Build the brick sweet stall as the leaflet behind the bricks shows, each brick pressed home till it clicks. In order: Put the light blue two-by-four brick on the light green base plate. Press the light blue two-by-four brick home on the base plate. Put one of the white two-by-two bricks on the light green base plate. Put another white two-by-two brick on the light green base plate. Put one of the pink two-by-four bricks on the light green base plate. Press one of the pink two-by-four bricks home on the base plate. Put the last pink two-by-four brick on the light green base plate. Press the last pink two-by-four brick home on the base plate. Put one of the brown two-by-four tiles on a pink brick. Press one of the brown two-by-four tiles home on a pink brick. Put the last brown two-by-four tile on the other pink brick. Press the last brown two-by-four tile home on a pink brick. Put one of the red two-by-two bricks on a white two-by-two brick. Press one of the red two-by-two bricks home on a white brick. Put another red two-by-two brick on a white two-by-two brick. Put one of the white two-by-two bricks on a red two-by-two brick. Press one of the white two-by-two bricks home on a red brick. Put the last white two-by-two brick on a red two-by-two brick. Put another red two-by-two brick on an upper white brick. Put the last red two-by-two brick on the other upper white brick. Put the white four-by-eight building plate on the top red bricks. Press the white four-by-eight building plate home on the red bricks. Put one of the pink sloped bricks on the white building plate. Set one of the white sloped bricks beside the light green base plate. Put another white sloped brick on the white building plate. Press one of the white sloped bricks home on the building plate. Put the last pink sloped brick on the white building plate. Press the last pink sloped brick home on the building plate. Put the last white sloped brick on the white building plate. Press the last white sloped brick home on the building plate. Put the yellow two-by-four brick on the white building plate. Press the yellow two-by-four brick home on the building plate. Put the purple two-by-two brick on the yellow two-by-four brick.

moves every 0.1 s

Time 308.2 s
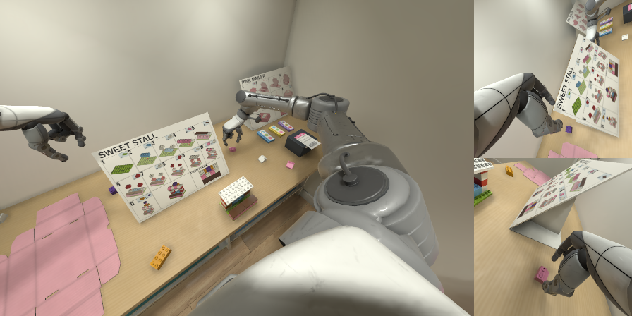C547 R491644415500600500406500466030t513519634i516583636m507547580r489544571e568569363 L390573328491600503485501401021t514475634i517423636m507453580r489457571e350538224 E464547

R500519499
R500518498
R500513498
R500508499
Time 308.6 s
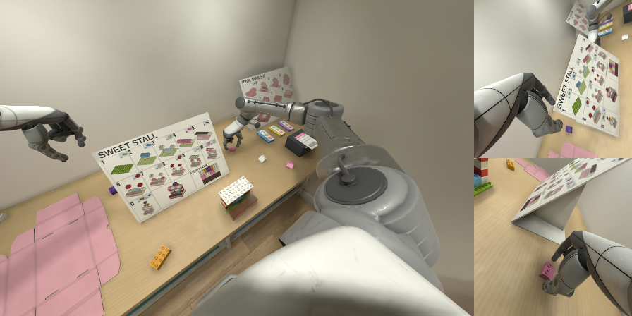C547 R491652415500600500406500466030t513519634i516583636m507547580r489544571e566573363 L390573328491600503485501401021t514475634i517423636m507453580r489457571e350538223 E464547

R500504499
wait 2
Rt500501500i500498500
Rt501505500i500495500
Ri500495500
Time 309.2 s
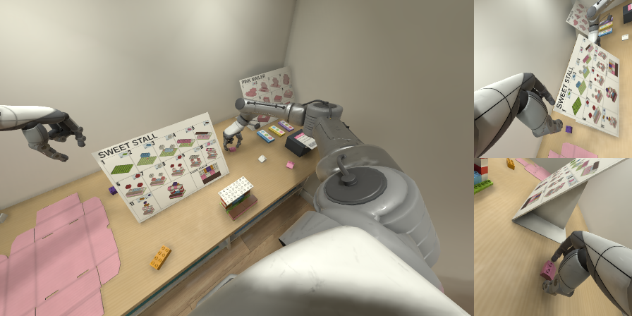C547 R491652415500600500406500466028t514520634i516581636m507547580r489544571e566574363 L390573328491600503485501401021t514475634i517423636m507453580r489457571e350538224 E464547

Ri500495500
Rt501504500i500494500
hold
Rt501503500i500494500
